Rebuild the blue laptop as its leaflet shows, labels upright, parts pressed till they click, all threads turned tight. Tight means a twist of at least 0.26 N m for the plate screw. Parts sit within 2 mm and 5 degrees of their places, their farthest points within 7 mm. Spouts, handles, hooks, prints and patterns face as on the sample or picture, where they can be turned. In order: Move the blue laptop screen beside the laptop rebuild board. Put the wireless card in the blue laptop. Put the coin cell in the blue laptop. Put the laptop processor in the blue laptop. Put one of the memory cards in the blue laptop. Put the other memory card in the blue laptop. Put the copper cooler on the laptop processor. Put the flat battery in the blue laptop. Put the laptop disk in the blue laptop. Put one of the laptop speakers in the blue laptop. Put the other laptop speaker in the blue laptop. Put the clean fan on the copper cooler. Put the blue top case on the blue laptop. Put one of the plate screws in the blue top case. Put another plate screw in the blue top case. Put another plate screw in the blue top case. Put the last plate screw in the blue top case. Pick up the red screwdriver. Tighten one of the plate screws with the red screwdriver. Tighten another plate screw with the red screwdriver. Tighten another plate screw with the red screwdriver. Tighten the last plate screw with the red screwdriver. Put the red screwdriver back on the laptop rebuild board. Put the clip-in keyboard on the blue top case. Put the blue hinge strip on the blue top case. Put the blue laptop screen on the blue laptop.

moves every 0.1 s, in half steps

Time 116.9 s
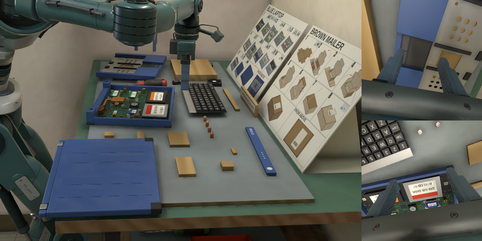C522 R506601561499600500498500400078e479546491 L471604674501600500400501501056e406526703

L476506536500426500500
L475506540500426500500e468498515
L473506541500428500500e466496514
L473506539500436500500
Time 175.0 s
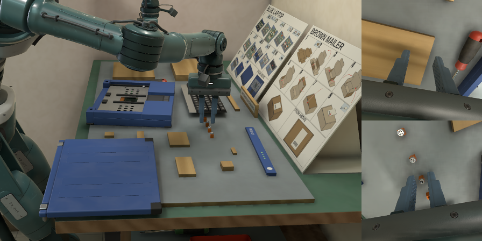C522 R522623548499600500400499501019e482557485 L476604659501600499512499401039e408530684

hold
R500500500500500500481
hold
hold
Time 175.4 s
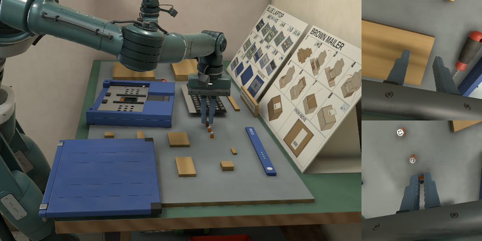C522 R522623548500600500400500501008e482557485 L476604659501600499512499401039e408530684

R500500500
hold
hold
R500474500
R498448502
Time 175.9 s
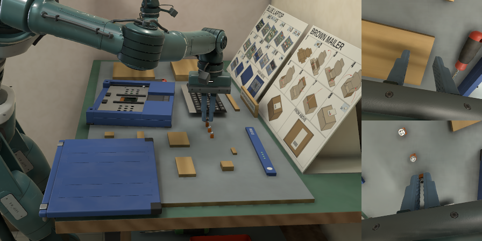C522 R522620548500600500400500501008e482557485 L476604659501600499512499401039e408530684

R484428516 L500498500
R466428532
R446450554
R427478572
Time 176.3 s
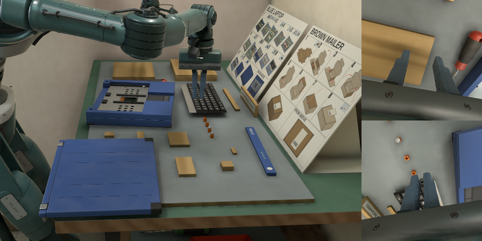C522 R513608556500600500400500501008e483551486 L476603659501600499512499401039e408530684

R421496580
R421500580
R421502580
R421502580
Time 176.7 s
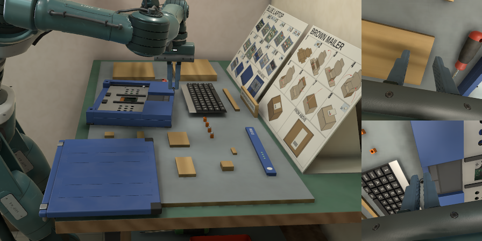C522 R495607573500600500400500501008e484553497 L476603659501600499512499401039e408530684

R419502579
R421500578
R421500580
R421500580
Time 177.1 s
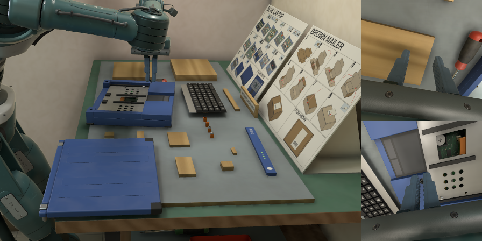C522 R478607590499600500400499501008e484554513 L476603659501600499512499401039e408530684

R421500580
R423502578
R427514572
R437530563
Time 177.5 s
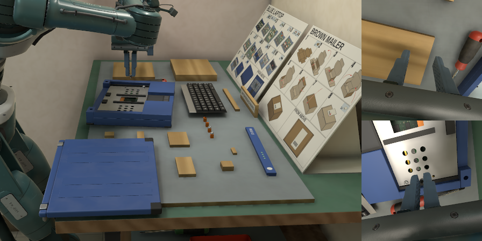C522 R464609604499600499400499501008e479555530 L476603659501600499512499401039e408530684

R462542538
R486546515
R500530500
hold
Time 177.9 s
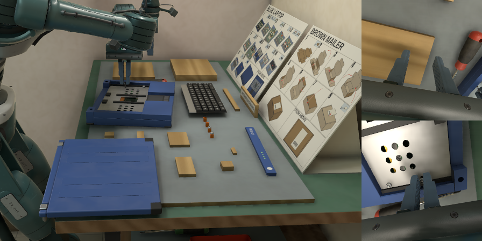C522 R458617609499600500400499501008e475559536 L476603659501600499512499401039e408530684

hold
hold
R502502500
R502504500502500498500
R500506500
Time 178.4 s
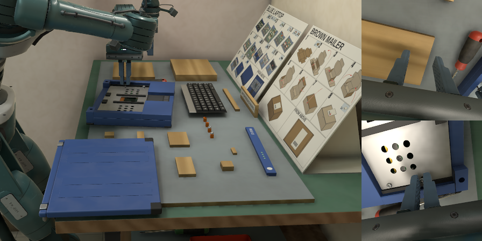C522 R459617609500600500400500501008e476559535 L476603659501600499512499401039e408530684

R500506500
R500506502
R500506502
R500506500
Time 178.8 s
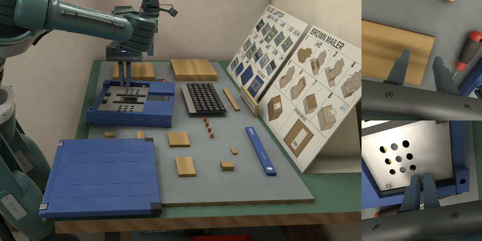C522 R458618609500600501400500501008e475560535 L476603659501600499512499401039e408530684

R500504500
R500502500
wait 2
R500500500500500500510
R500500500500500500507
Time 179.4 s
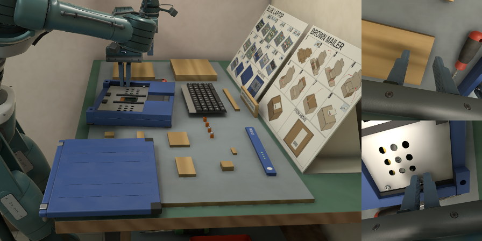C522 R458619609500600501400500501011e475560535 L476603659501600499512499401039e408530684

hold
R500494500
R502474500
R507454495500500500504
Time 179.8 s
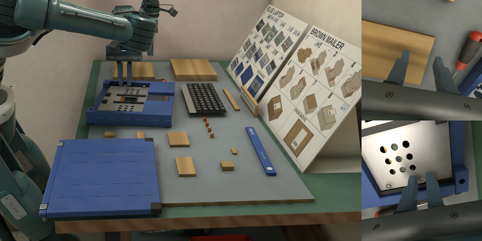C522 R459617609500600501400500501015e476559535 L476603659501600499512499401039e408530684

R527450471
R551460443
R569476427
R571494419
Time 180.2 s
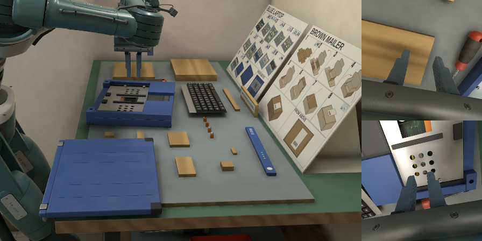C522 R468608599500600501400500501019e481555524 L476603659501600499512499401039e408530684

R574500418
R576500418
R576500418498500502500
R574500418
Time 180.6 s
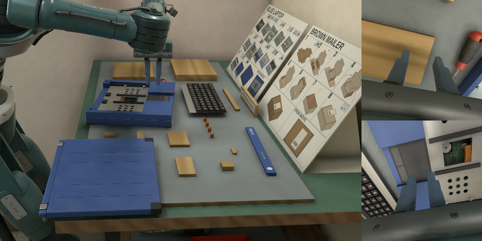C522 R484608581500600501400500501019e484553506 L476603659501600499512499401039e408530684

R574500418
R576500418
R576500418
R573500420
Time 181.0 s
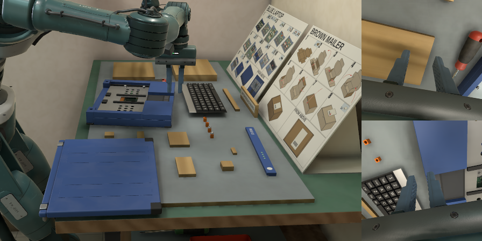C522 R501608564499600500400499501019e484552490 L476603659501600499512499401039e408530684

R573500420
R576502418
R573508422
R566514429
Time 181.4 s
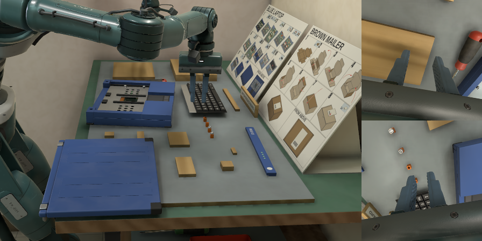C522 R517609547499600500400499501019e482551480 L476603659501600499512499401039e408530684

R542528452
R519538478
R504530496
hold
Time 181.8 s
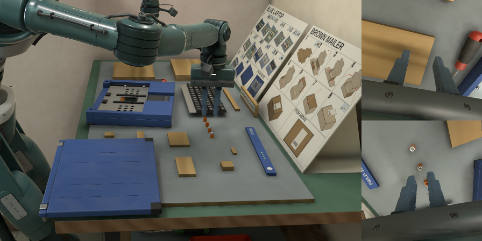C522 R523615540499600500400499501019e481553478 L476603659501600499512499401039e408530684

hold
hold
hold
R500512500
R502524498
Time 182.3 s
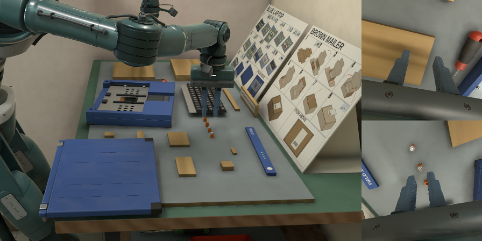C522 R523616541499600500400499501019e481553479 L476603659501600499512499401039e408530684

R502530498
R502528500
R500524500
R500518498
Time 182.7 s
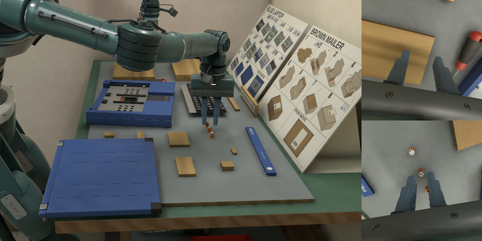C522 R523622541499600500400499501019e480556479 L476603659501600499512499401039e408530684

R500510498
R500502500
hold
R500498500498500498481
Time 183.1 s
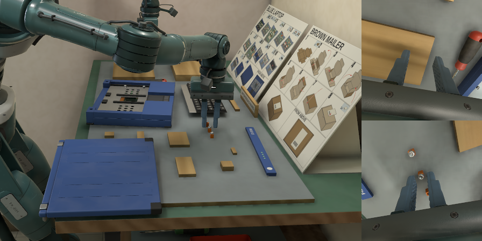C522 R523623540499600500400499501019e480557479 L476603659501600499512499401039e408530684

R500500500
R500500500500500500500
hold
hold
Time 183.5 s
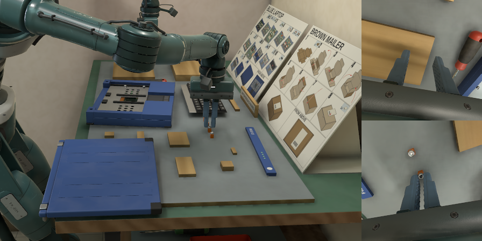C522 R523623540500600500400500501008e480556480 L476603659501600499512499401039e408530684

hold
R500476500
R496448500
R479428506
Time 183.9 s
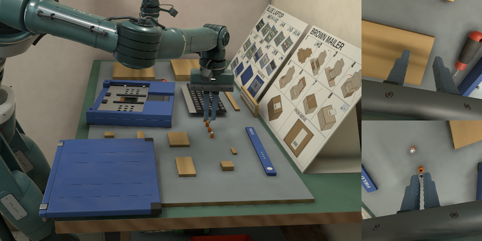C522 R522616540500600500400500501008e481554479 L476603659501600499512499401039e408530684

R454426511
R425450520
R403480525
R390498528
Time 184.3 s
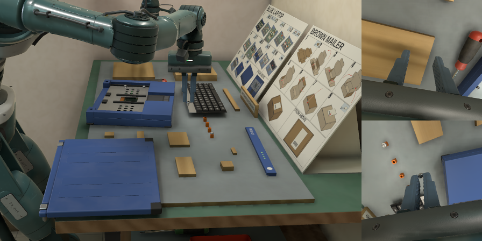C522 R505607545501600500400501501008e480551474 L476603659501600499512499401039e408530684

R388502528
R388502528
R390504528
R399518525
